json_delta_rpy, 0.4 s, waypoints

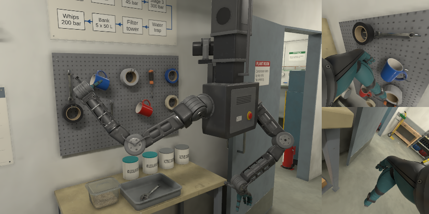R -24 -152 752, 4 4 -100, 4 -100 -4, 96, tips 15 -12 123, 21 106 124, 4 106 125, -13 107 122. L 547 494 1495, 42 -86 27, -72 -14 68, 96, tips 15 12 123, 21 -105 124, 4 -106 125, -12 -107 121. Base. Camera -688 1119 1601, 73 -66 -16, -67 -74 -1

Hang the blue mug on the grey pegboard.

{"right": {"position": {"x": 0.1, "y": -0.1, "z": 0.1}}, "left": {"position": {"x": -68.4, "y": 11.7, "z": -11.5}, "rotation": {"roll": 0.0, "pitch": 0.0, "yaw": -0.3}, "thumb": {"thumb_x": 0.0, "thumb_y": 0.2, "thumb_z": 0.4}, "index": {"index_x": 0.1, "index_y": -1.4, "index_z": -0.8}, "middle": {"middle_x": 0.1, "middle_y": -0.7, "middle_z": -0.1}, "ring": {"ring_x": -0.2, "ring_y": 0.7, "ring_z": 0.5}}, "base": {"forward": 0.0, "left": -0.1, "turn_left": 0.0}}
